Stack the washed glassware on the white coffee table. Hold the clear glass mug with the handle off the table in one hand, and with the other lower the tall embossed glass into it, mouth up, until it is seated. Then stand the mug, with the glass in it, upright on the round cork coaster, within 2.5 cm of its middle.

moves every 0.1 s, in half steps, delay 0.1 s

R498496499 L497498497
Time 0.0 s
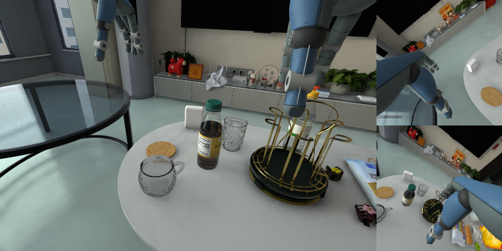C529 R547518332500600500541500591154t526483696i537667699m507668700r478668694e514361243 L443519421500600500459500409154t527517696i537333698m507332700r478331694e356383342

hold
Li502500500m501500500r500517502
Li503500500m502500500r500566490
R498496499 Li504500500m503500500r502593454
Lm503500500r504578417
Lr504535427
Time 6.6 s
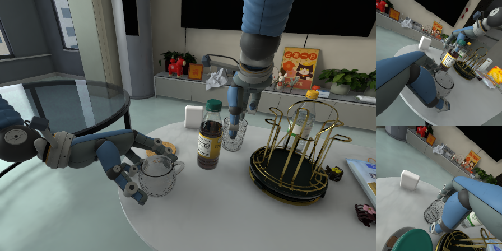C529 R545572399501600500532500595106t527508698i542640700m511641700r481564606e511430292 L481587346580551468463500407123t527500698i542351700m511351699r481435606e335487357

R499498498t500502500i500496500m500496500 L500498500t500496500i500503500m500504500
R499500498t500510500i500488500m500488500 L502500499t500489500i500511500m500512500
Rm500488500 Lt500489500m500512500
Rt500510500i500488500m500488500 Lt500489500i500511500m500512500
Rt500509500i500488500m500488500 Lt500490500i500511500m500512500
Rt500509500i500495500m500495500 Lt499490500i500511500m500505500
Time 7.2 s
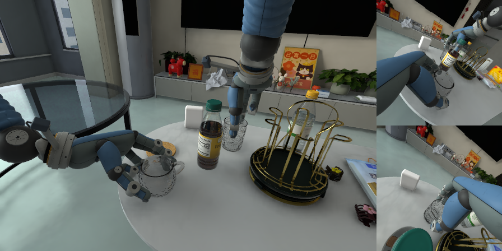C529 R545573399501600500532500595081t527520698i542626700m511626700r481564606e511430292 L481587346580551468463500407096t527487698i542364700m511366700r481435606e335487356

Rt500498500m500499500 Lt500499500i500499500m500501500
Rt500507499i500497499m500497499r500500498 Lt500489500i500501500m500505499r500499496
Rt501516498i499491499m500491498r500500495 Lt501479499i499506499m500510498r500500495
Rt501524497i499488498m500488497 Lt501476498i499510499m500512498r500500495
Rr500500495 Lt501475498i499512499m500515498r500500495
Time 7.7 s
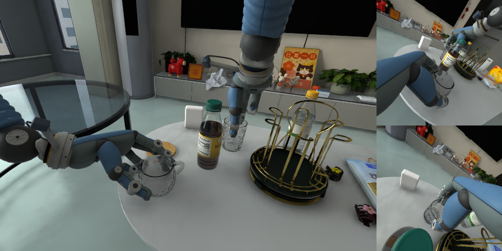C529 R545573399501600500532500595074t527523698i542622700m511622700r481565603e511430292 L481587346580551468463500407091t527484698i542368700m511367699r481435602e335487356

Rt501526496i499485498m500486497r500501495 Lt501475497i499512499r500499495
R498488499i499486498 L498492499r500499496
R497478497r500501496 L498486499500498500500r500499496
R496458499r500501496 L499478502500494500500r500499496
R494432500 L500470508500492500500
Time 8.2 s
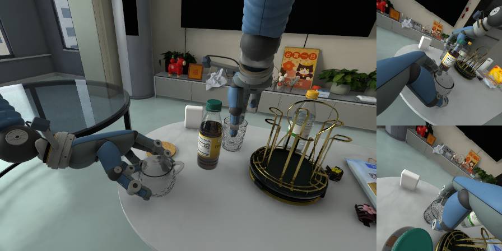C529 R545572399501600500532500595073t527523698i542621699m511622700r481566596e511428291 L481587346580551469464500407090t527484698i542369700m511368700r481434595e335486357

R488406502r500501496 L502464520500490500500t501474498r500499496
R481384506 L502460533500490500500
R467374510r500502497 L505456551500488500500r500498498
R453372512498500499500 L506456569500486500500e502478508
R437380513 L511458586500484500500
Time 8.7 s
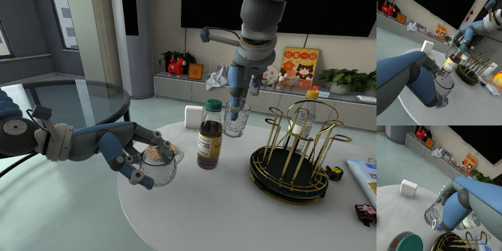C529 R542552400501600501532499595071t527523698i542618699m511622700r481568591e506411289 L481580353582551475471500404090t526484698i542369699m511368700r481432590e336481359

R422390513t501524497i499491499m499485496 L516462602502484499500
R406406507 L523464610502484499500
R392426501 L529468617502482499500
R381448492t501523497i499492499m500486497 L534472615502482499500
R373470482t501522497 L539476609502482499500
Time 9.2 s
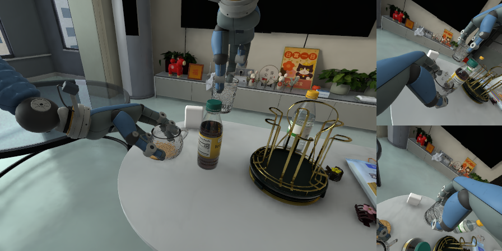C529 R525533402502600501532499595071t527523698i542618699m511622700r481569590e488395289 L486574375585551484482500402090t526484698i542369699m511368700r481431590e339476360

R376490470t501521498i499493499m500487497 L541482594502482501500
R387504465 L539486576501484502500
R408510465t501520498 L534488557502486501500
R431512471 L526490538t503474498
R454508478t501519498 L518492520502492501500
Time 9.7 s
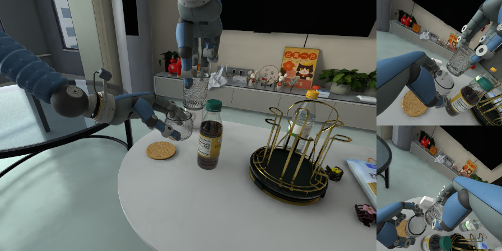C529 R502532397503600501532498595071t527523698i542618700m511622700r481569590e469388289 L494572393586551492491499400090t526484698i542369699m511368700r481431590e348475359

R475504487i499494499m500488497
L504494501
hold
hold
hold
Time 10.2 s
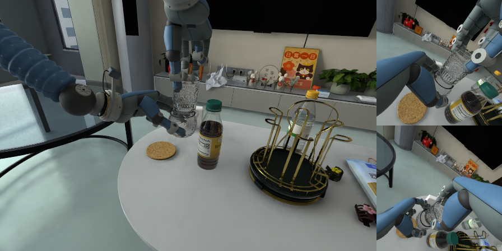C529 R498534395502600500532499595071t528523698i542618700m511622700r481569590e468388289 L496572395586551495494500400090t527484698i542369699m511368700r481431590e350475359

hold
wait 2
R501496496
hold
hold
R499496498t499519498
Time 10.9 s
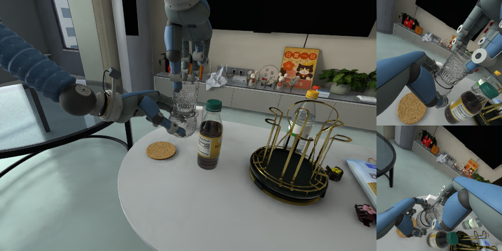C529 R498534395502600500532500595071t528523698i542618700m511622700r481569590e468388289 L496572395586551495494500400090t527484698i542369699m511368700r481431590e350475359

hold
hold
R496492499498500499500
R490490501
R486488502498500499500
R485488500498500499500
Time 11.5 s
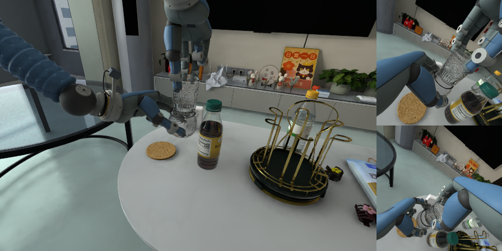C529 R497534395502600499532501595071t527523698i542618700m511622700r481569590e466388289 L496572395586551495494500400090t527484698i542369699m511368700r481431590e350475359

R489490499
hold
hold
hold
R501496498
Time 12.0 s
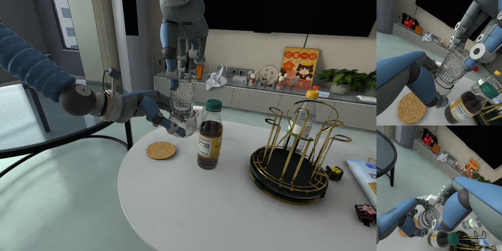C529 R495533395503600497532502595071t527523698i542618700m511622700r481569590e464388289 L496572395586551495494500400090t527484698i542369699m511368700r481431590e350475359

R499500498
R499506498
R498508499
R499510498
R499510498
R499510498
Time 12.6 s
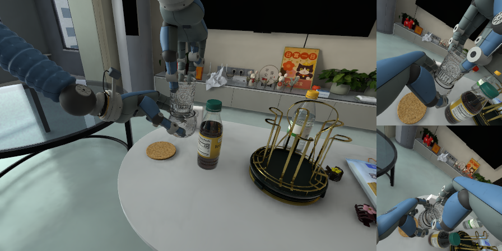C529 R495535396503600497532502595071t527523698i542618700m511622700r481569590e464390290 L496572395586551495494500400090t527484698i542369699m511368700r481431590e350475359

R499510498
R499510498
R501510496
R501510496
R501510496
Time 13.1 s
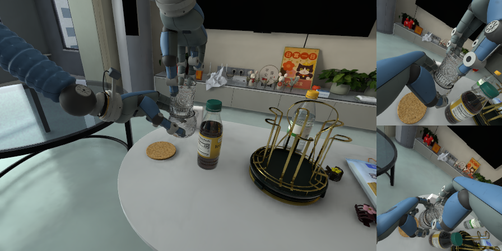C529 R495538396502600497532502595071t527523698i542618699m511622700r481569590e465392291 L496572395586551495494500400090t526484698i542369699m511368700r481431590e350475359

R499512496
R499494498 L499494498t505474498m500516497
hold
hold
R499490496
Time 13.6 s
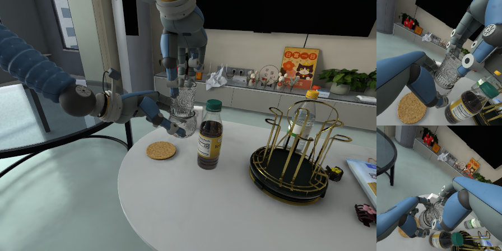C529 R495538396503600498532501595071t527523698i542618699m511622700r481569590e464392291 L496572395586551495494500400090t527485698i542369699m511368700r481431590e350475359

hold
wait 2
R502496499
R502498501
R502502501
R502506499
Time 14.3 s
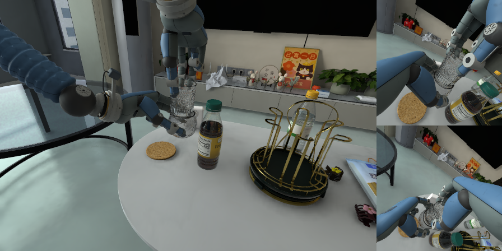C529 R495539396503600497532502595071t527523698i542618699m511622700r481569590e465392292 L496572395586551495494500400090t528485698i542369699m511368700r481431590e350475359

R501510498
R501510498
R499510498
R499512498
R499512496
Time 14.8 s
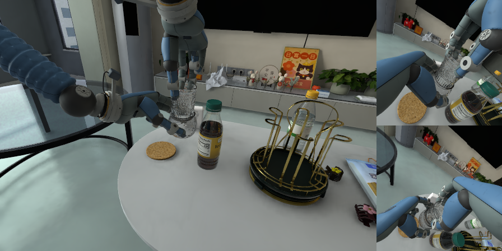C529 R496542396502600497532502595071t527523698i542618699m511622700r481569590e465394293 L496572395586551495494500400090t528485698i541369699m511368700r481431590e350475358

R499510498t501520497m500487496
R499508498
R499510498
R499510498
R499510496t501521497i499493499 Lt501474498m500514497
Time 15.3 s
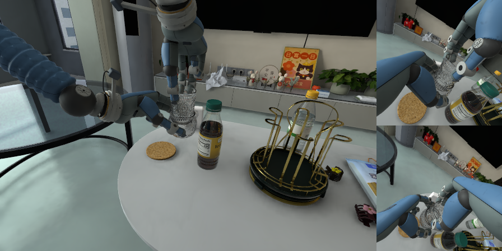C529 R495545396503600497532502595071t527523698i542618699m511622699r481569590e465396294 L496572395586551495494500400090t528485698i541369699m511368700r481431590e350475359

R499510496
R499510496
R499510498
R499510498
R501510498
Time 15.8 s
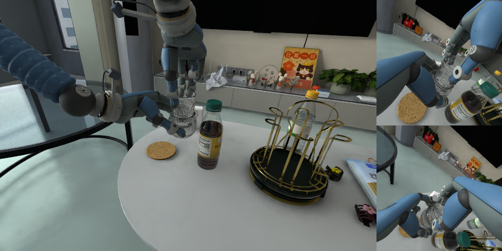C529 R495548396503600497532502595071t527523698i542618699m511622699r481569590e465399295 L496572395586551495494500400090t527485698i541369699m511368699r481431590e350475359

R501510498
R501510498
R499512496
R499494496t500522497m500486497 L499494498
R499490496t500523497
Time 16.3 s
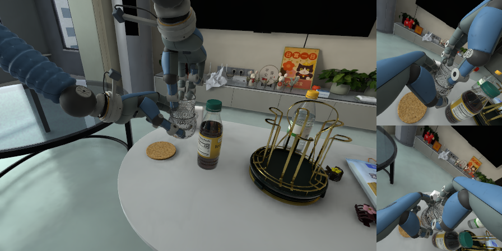C529 R495550396503600497532502595071t528523698i542618699m511622699r481569590e465400295 L496573395586551495494500400090t526485698i541369699m510368699r481431590e351475358

hold
hold
hold
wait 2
R499488498500502500500
R499484498500506500500
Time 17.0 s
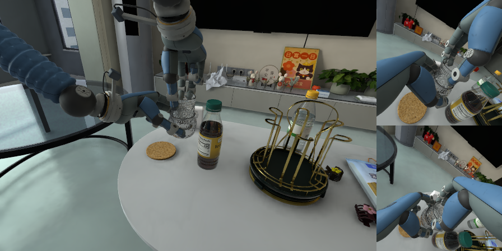C529 R496549396503600498532501595071t527523698i542618699m511622699r481569590e465400295 L496572395586551495494500400090t527485698i541370699m511369699r481431590e350475358

R499480498500508500500
R499484498499512502500
R502492499499516502500
R502502499498516501500e477530513
R499508498500512500500
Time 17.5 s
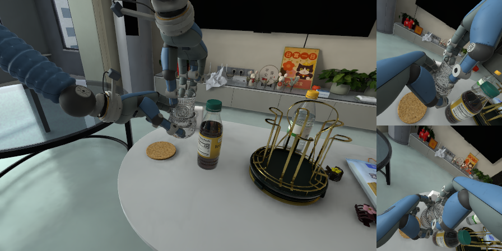C529 R496547396501600497540502591071t527523698i542618699m511622700r481569590e459400295 L496572395586551495494500400090t527485698i541370699m511369699r481431590e350475358

R499510498501508498500e498530513
R499510496e503528511
R501510498e510528512
R501510498e514526511
R499510498500500500500e516526512
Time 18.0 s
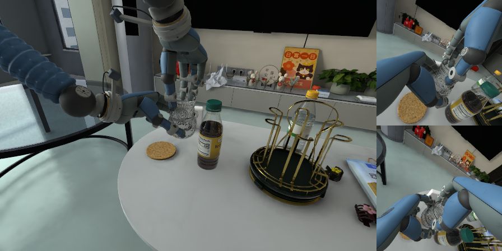C529 R496551396502600497543502590071t527523698i542618699m511622700r481569590e457402296 L496572395586551495494500400090t527485698i541370699m511369699r481431590e350475358

R499508498
R499508498
R499510498
hold
hold
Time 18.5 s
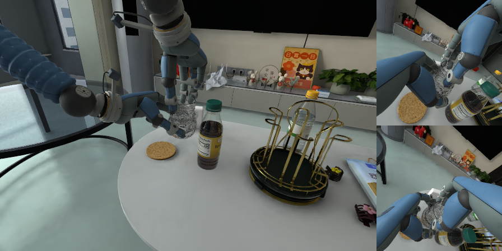C529 R496553396502600497543502590071t527523698i542618699m511622700r481569590e457404297 L496573395586551495494500400090t526485698i541369699m510368699r481431590e350475358

R501492496 L499492498
hold
hold
R499496498
hold
hold
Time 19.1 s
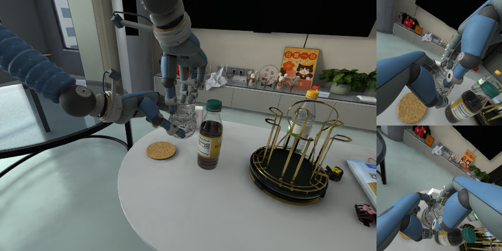C529 R496553396502600497543502590071t527523698i542618699m511622700r481569590e457404297 L496572395586551495494500400090t526485698i541370699m510368699r481431590e350475358

R499498498t500512499i500496499m500492498
Rt500501500i500499500m500499500
Rt500499500i500501500m500501500
R499494496t500498500i500503500m500503500
R499482496t500497500i500504500m500504500 L499494498
R497466497t500494500i500511500m500507500r500499503
R494438495t500487500i500518500m500514500r500498508 L494494495
R491414492502500499500t500490500i500517500m500514500r501496510 L486496494
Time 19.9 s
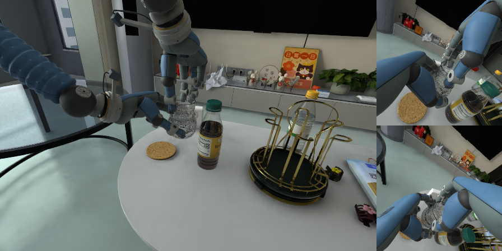C529 R496550396502600497543502590085t527517698i542627700m511629700r481568592e457401296 L496573395586551495494500400090t526485698i541370699m510368699r481431590e350475358

R487396485m500509500r500497510 L455504482
R481390479r500499508 L427514472
R480402475 L411528466
R480418477r500500503 L414538471
R487446483 L437544477
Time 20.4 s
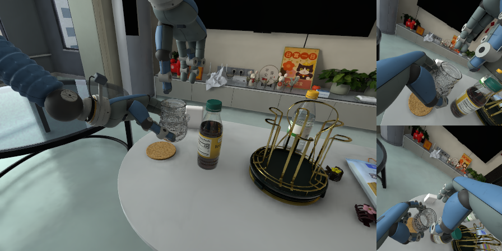C529 R493530393503600499544499590107t527508698i542640700m511641700r481565605e454385287 L484576391585552496494501400090t526485698i541370699m510368699r481431590e340477360

R493470490t500501500 L460546485t504473498
L481538491499502498500
L493530496
L497516497
L497508497
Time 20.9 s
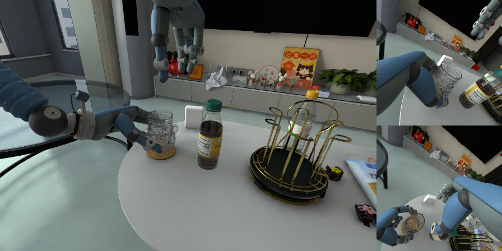C529 R492526392503600498544501590106t527509698i542640700m511641700r481564606e455382286 L478585389586551494493500400090t527485698i541369699m510368699r481431590e337484358

R499496496502500499500
hold
L499498498
hold
hold
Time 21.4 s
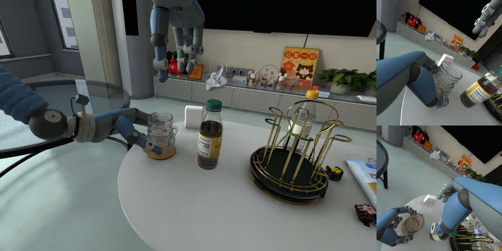C529 R491526392503600499544500590106t527509698i542640700m511641700r481564606e454382286 L477586389586551495494500400090t528485698i542369699m511369699r481431590e337484358

Lt501473498
hold
L501500498t500480499i500508500m500511498
Lt500493500i500503500m500504500
Lt500501500i500499500m500499500
Lt500502500i500498500m500498500
L499498496t500503500i500496500m500497500
L493488496t500503500i499496500m500496500
L481472499t499510500i499487500m500488500r500503507
L465450500t499513500i500484500m500484500r500502508
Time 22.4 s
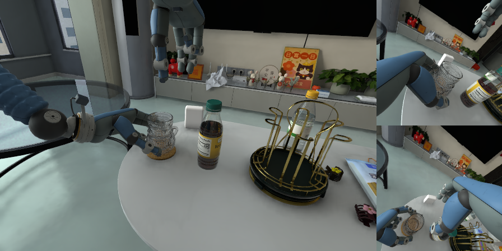C529 R491526392503600499544500590106t527509698i542640700m511641700r481564606e454383286 L476585389586551495494500400104t528491698i541362700m511362699r481432592e336483358

L449432503r500502509e443454517
L434412501t499505500r500501508e422438519
L423396502r500502507e407426517
L419390501r500501505
L421392501498502499500
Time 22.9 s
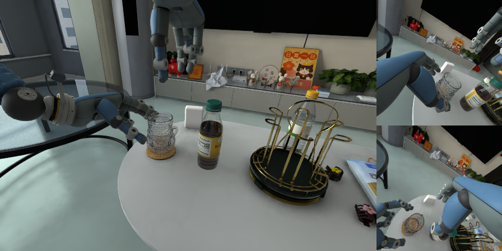C529 R491526392503600498544500590106t527509698i542640700m511641700r481564606e454382286 L463568390586551496495501400126t527502698i542350700m511349699r481435605e320469362

L435412501
L454432499r500500501
L474460497
hold
hold
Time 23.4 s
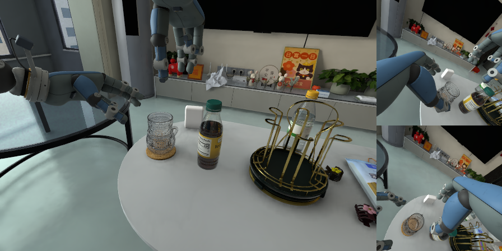C529 R491526392503600499544500590106t527509698i542640700m511641700r481564606e455383286 L453556390586551495494499400126t526502698i542350700m511349699r481435607e309459362

hold
hold
hold
hold
hold
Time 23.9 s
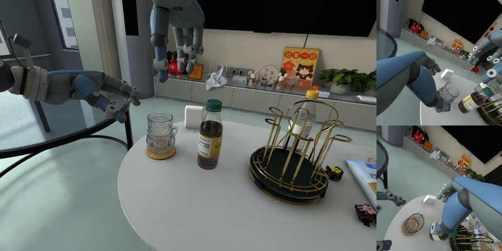C529 R491526392503600499544500590106t527509698i542640700m511641700r481564606e454383286 L453556390586551495494499400126t526502698i542350700m511349699r481435607e308459362

hold
hold
hold
hold
hold
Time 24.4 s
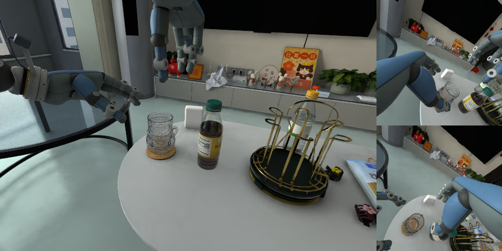C529 R491526392503600499544500590106t527509698i542640700m511641700r481564606e454383286 L453556390586551495494499400126t526502698i542350700m511349699r481435607e308459362

done
